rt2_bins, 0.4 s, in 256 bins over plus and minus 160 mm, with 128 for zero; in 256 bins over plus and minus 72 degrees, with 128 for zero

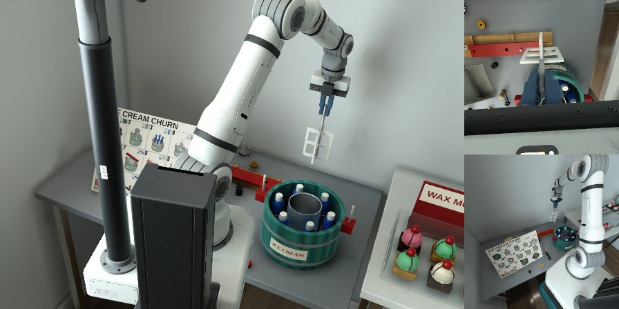R 566 -276 1095, 1 0 -100, -19 -98 0, 9. Base. Camera -750 -182 1852, 80 11 -59, 18 -98 6

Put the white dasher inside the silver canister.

0 56 133 143 128 128 127 255 128 128 128
